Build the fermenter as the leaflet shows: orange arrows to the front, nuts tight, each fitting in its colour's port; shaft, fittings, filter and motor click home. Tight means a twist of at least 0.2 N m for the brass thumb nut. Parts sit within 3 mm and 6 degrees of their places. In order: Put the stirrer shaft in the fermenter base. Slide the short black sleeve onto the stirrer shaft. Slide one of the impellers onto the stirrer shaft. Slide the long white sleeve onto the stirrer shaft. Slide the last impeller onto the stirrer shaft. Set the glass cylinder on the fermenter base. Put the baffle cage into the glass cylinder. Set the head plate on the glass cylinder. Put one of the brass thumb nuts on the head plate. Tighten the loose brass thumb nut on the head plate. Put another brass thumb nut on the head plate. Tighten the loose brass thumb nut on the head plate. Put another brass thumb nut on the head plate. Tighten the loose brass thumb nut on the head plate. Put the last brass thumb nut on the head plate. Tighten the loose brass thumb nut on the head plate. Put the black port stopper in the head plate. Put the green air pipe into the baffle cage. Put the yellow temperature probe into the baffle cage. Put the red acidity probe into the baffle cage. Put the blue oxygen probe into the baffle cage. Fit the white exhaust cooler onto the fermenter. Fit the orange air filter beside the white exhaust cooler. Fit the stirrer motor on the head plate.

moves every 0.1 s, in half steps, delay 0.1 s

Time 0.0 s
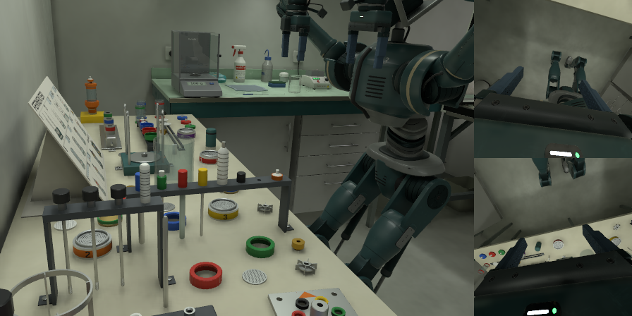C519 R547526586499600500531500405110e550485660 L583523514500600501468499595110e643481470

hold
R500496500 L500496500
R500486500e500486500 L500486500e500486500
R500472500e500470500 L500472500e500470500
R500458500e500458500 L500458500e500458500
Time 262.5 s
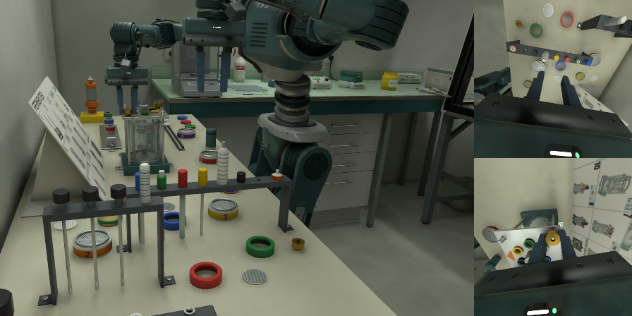C519 R425566533499600500404499472026e437515607 L491533442500600500404500471034e563497436

R500500500500608500500
R500500500498608499500
R500500500498608499500
R500500500500608500500
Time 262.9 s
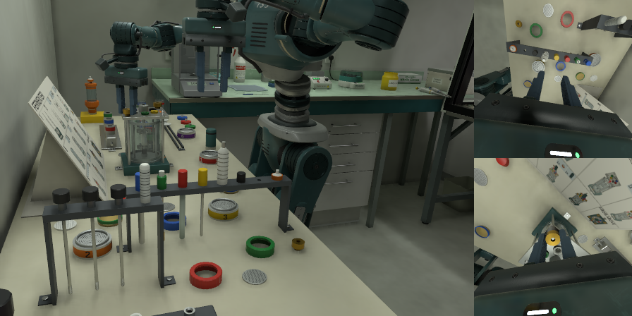C519 R425566533499600500412499548026e438517607 L491533442500600500404500471034e563497436

R502500501500608500500
R502500501498608499500
R502500501498608499500e505522499
R500500500498608499500
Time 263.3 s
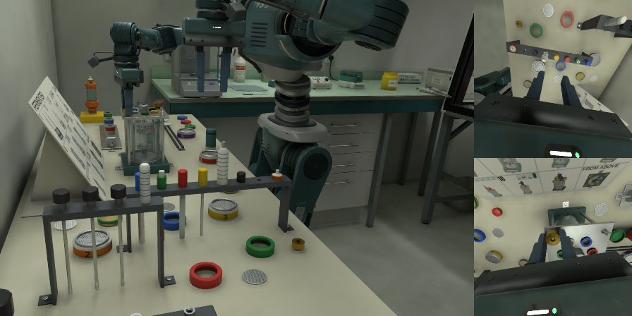C519 R425566533499600500472500596026e439520607 L491533442500600500404500471034e563497436

R500500500498608499500
R500500500498608499500
R500500500498608499500
R501500498498608499500
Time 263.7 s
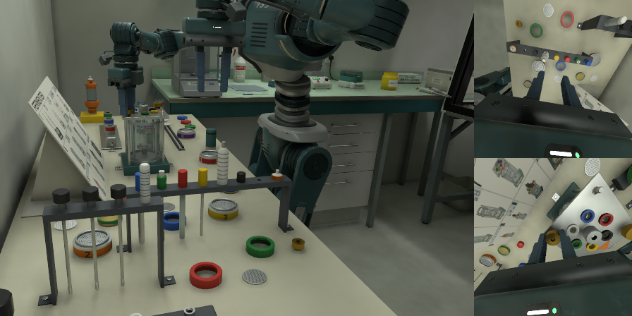C519 R425566534499600500549500587026e440523606 L491533442500600500404500471034e563497436

R501500498498608499500
R501500498498608499500
R501500498500584500500
R501500498500542500500
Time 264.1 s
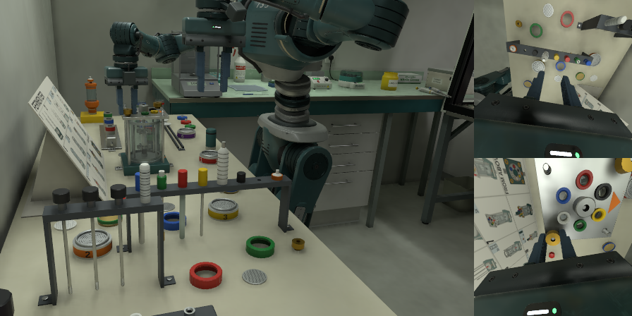C519 R425566534500600500596500529026e441527605 L491533442500600500404500471034e563497436

hold
hold
R501500498500500500510
R501500498500500500508
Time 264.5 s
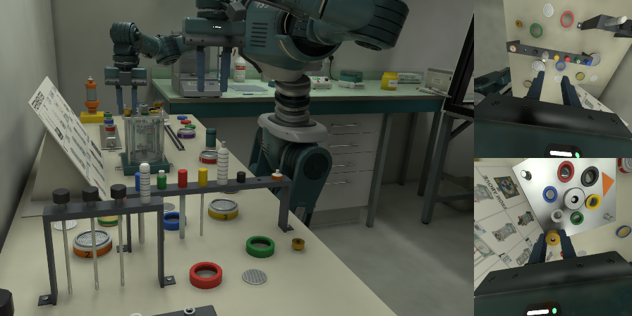C519 R425566534500600500598500519026e441527605 L491533443500600500404500471034e563497436

R500500500
hold
R499500502500492500500
R500500500500456500500
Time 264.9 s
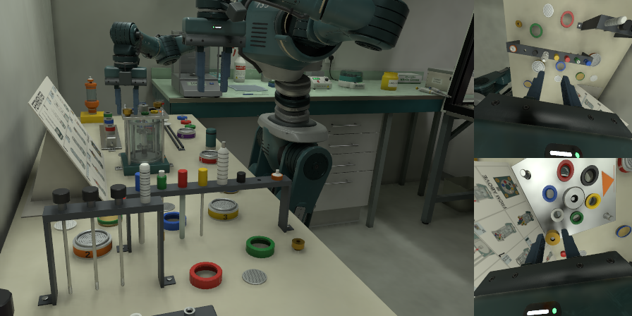C519 R425566533500600500598500519034e441527605 L491533442500600500404500471034e563497436

R500500500500416500500
R499500502500396500500
R499500502500392500500
R500500500500392500500
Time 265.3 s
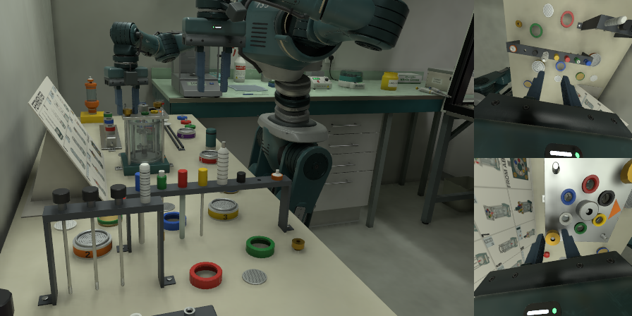C519 R425566534500600500571500571034e440523606 L491533442500600500404500471034e563497436

R500498500500392500500
R500500500500394500500
R500500500500392500500
R500500500498392499500
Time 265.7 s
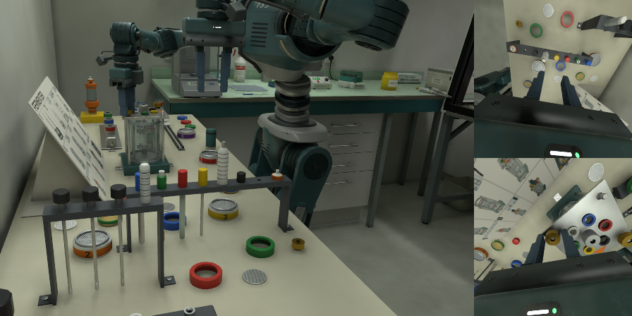C519 R425566533499600500500500600034e439520607 L491533442500600500404500471034e563497436

R500500500500392500500
R500500500500392500500
R500500500500392500500
R499500502500394500500
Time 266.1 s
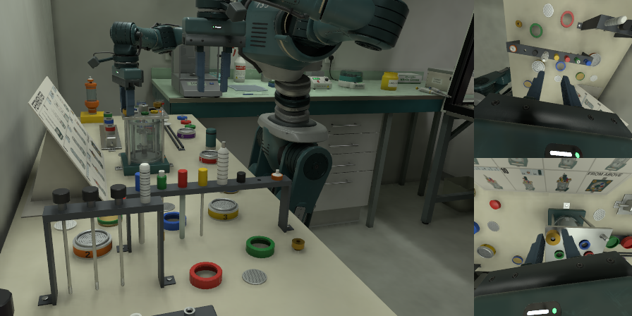C519 R425566533500600500429500570034e438517607 L491533442500600500404500471034e563497436

R500500500500392500500
R500500500498392499500e499496502
R500500500500392500500
R499500502500392500500
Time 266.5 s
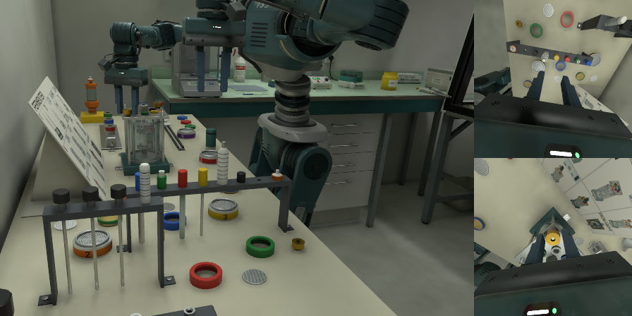C519 R425566533500600500400500500034e437515607 L491533442500600500404500471034e563497436

R500500500500392500500
R500500500500392500500
R500500500500392500500
R500500500500392500500
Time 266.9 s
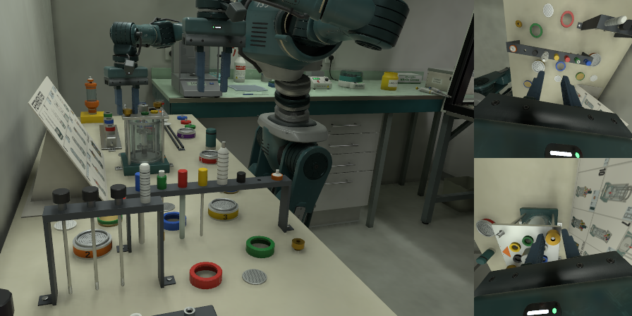C519 R425566534499600500430500429034e437513607 L491533442500600500404500471034e563497436

R500500500500394500500
R499500502500394500500
R500500500500392500500
R500500500500392500500
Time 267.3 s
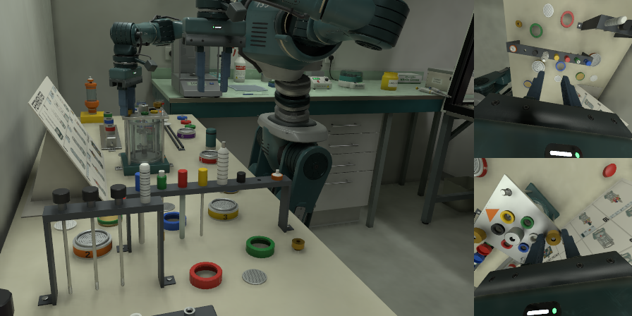C519 R425566534500600500500500400034e437511608 L491533442500600500404500471034e563497436

R499500502500392500500
R499500502500392500500
R500500500500398500500
R501500498500436500500
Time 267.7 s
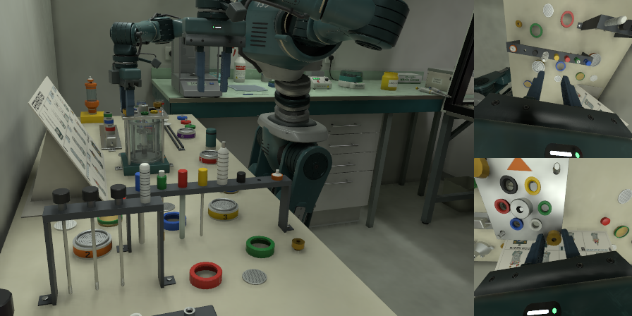C519 R425566534499600500570500429034e436510608 L491533442500600500404500471034e563497436

R501500498500476500500
hold
hold
R500500500500500500466
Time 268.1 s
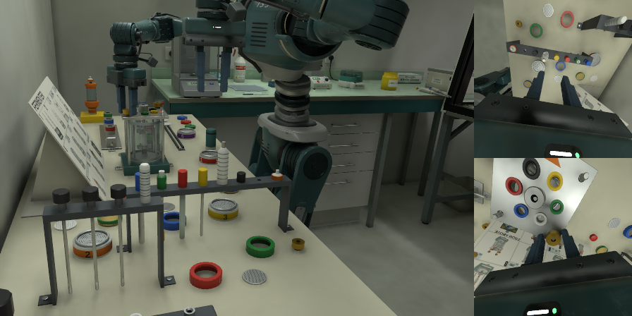C519 R425566534500600500583500444034e436510608 L491533442500600500404500471034e563497436

hold
hold
hold
R499500502500508500500
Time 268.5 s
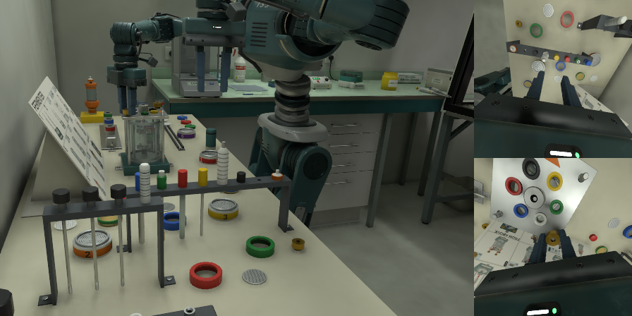C519 R425566534500600500583500444025e436510608 L491533442500600500404500471034e563497436

R500500500500544500500
R500500500500584500500
R500500500500604500500
R499500502500606500500e502514501
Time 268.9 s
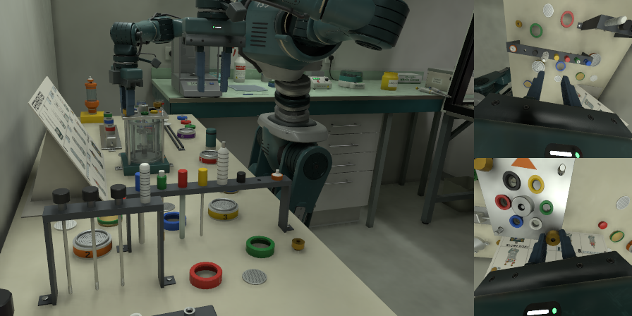C519 R425566533499600500546500411025e437510608 L491533442500600500404500471034e563497436

R499500502500608500500
R499500502500608500500
R499500502500608500500
R499500502500608500500
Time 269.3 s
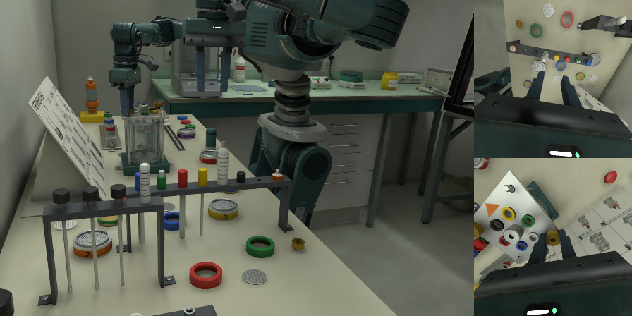C519 R425566533499600500470500405025e437513608 L491533442500600500404500471034e563497436

R499500502500608500500
R499500502500608500500
R499500502500608500500
R499500502500608500500
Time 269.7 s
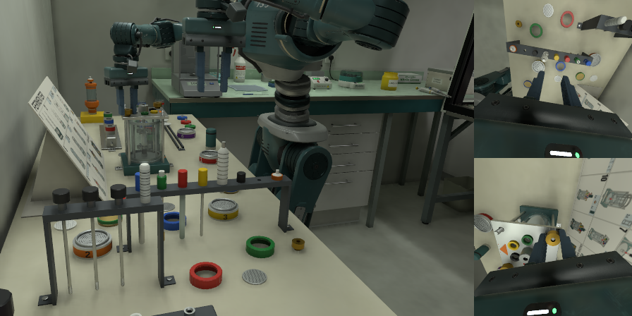C519 R425566533499600500411499454025e437514607 L491533442500600500404500471034e563497436

R499500502500608500500
R501500503500608500500
R501500503500608500500
R501500503500608500500
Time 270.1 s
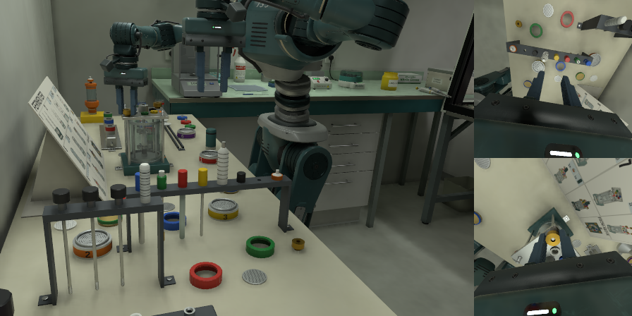C519 R425566533500600500405500530025e438516607 L491533442500600500404500471034e563497436

R501500503500608500500
R501500503500608500500
R501500503500608500500
R502500501500608500500e504518500
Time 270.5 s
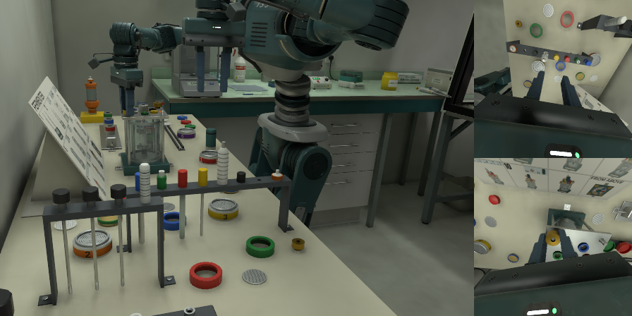C519 R425566533500600500454500589025e438518607 L491533442500600500404500471034e563497436

R502500501500608500500
R502500501500608500500
R502500501500608500500
R502500501500608500500
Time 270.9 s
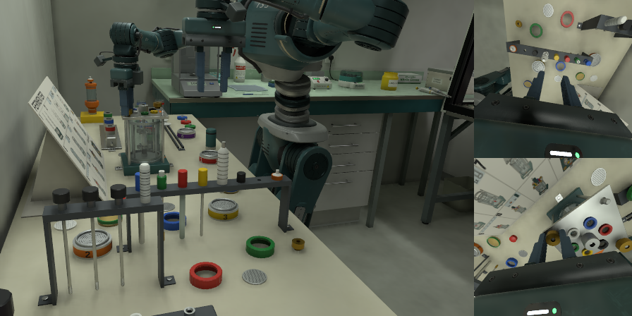C519 R425566534500600500531500595025e439522607 L491533442500600500404500471034e563498436

R502500501500608500500
R502500501500608500500
R503500499500608500500
R503500499500600500500
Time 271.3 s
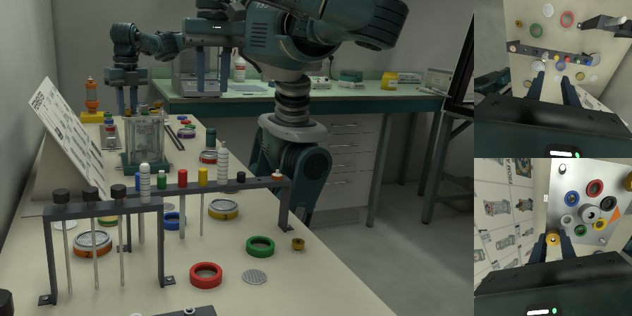C519 R425566534499600500589501546025e440525606 L491533442500600500404500471034e563498436

R501500498500564500500e507516495
hold
hold
hold
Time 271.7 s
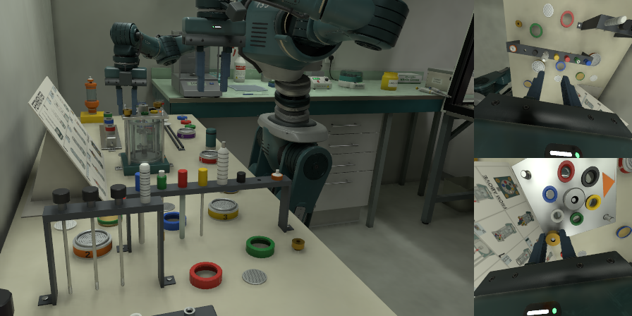C519 R425566534499600500598501519025e441527605 L491533443500600500404500471034e563497436

R501500498500500500510
R501500498500500500509
R500500500
hold
R499500502500476500500
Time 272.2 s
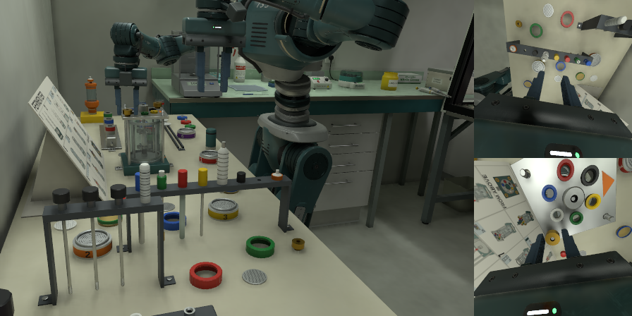C519 R425566533499600500598501519034e441527605 L491533442500600500404500471034e563497436

R500500500500434500500
R500500500500404500500
R499500502500394500500
R499498502500392500500
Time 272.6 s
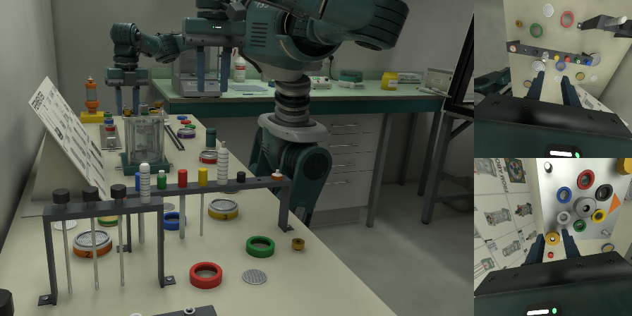C519 R425566533499600500577501564034e440524606 L491533442500600500404500471034e563497436

R500500500500392500500
R499500502500392500500
R499500502500392500500
R500500500500392500500
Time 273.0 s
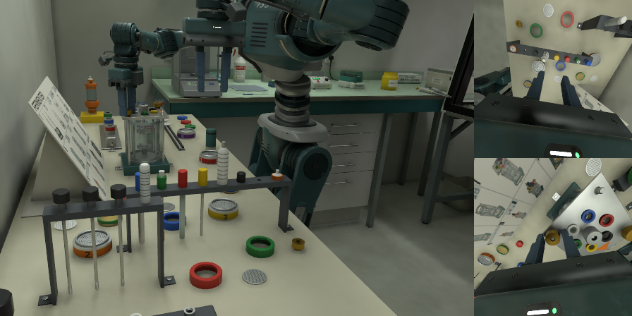C519 R425566534500600500509500600034e439520607 L491533442500600500404500471034e563497436

R500500500500394500500
R499500502500394500500
R499500502499392502500
R500500500499392502500
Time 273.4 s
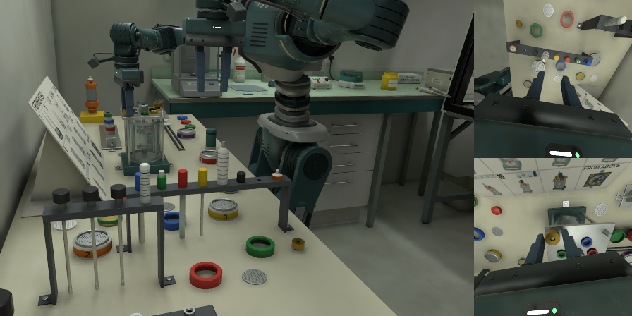C519 R425566534500600500437500577034e438517607 L491533442500600500404500471034e563497436

R500500500500392500500
R500500500500392500500
R500500500500392500500
R500500500500392500500
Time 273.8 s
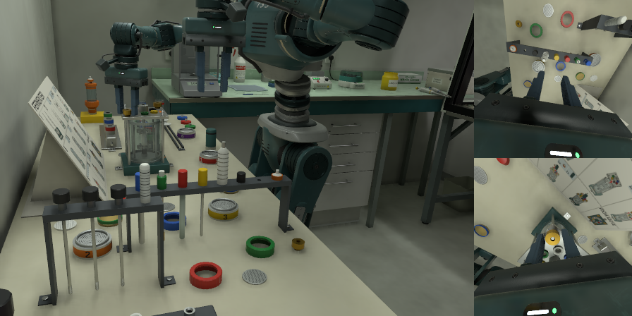C519 R425566534499600500400499510034e437515608 L491533442500600500404500471034e563497436

R498498499500392500500
R500500500500392500500
R500500500500392500500
R500500500500392500500
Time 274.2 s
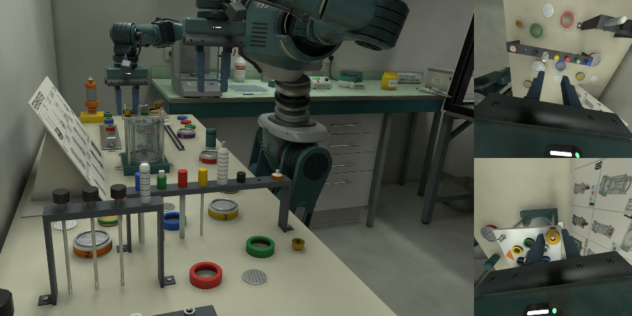C519 R425566534500600500423500436034e437513608 L491533442500600500404500471034e563497436

R500500500500392500500
R499500502500416500500
R498500503500458500500
hold
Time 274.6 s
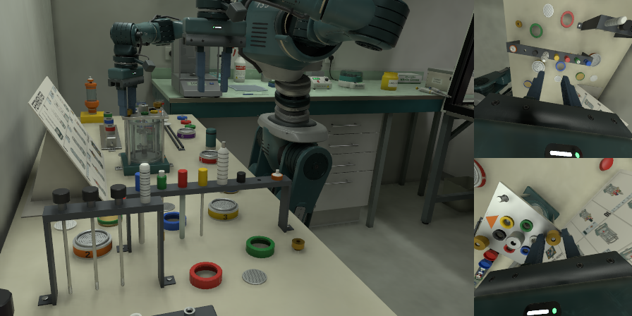C519 R425566534500600499478499402034e437511608 L491533442500600500404500471034e563497436

hold
R500500500500500500466
hold
hold
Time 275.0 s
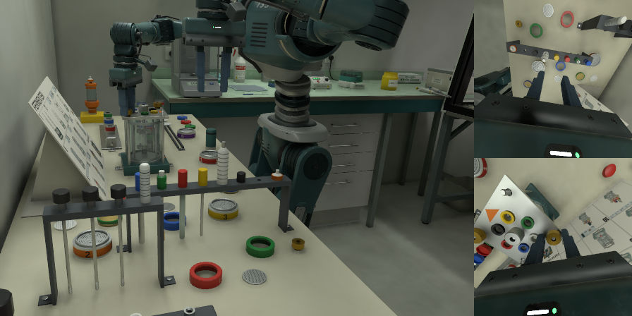C519 R425566534500600499480499402030e437512608 L491533442500600500404500471034e563497436

hold
R501500503502508501500
R501500503502546501500e502510501
R501500503501586498500
